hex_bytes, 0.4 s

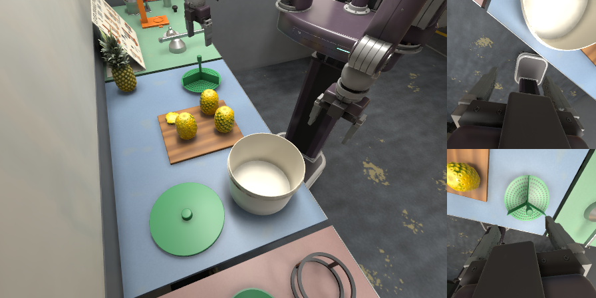R -97 463 914, 0 100 0, -72 0 69, 94. L 299 477 431, 0 100 0, -72 0 69, 94. Base. Camera 1496, 0 80 60, 100 0 0

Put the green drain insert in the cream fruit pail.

8177FC8068008008000008167FC80A800800800000D8C92856C
